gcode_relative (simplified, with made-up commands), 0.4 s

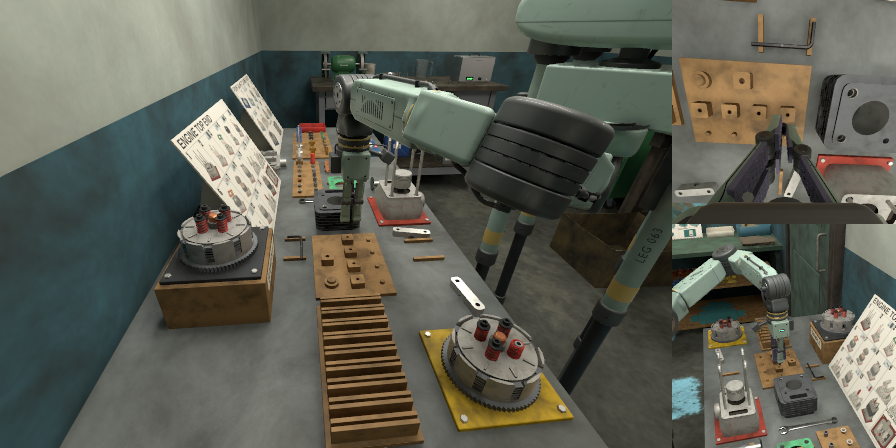R 460 -326 90, 0 -1 -100, -54 -84 1, 5. Base. Camera 903 116 431, -58 -64 -51, -75 67 1

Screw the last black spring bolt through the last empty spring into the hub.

G91 G1 X17.2 Y90.4 Z21.2 A0.3 B0.2 C34.1 S0.0
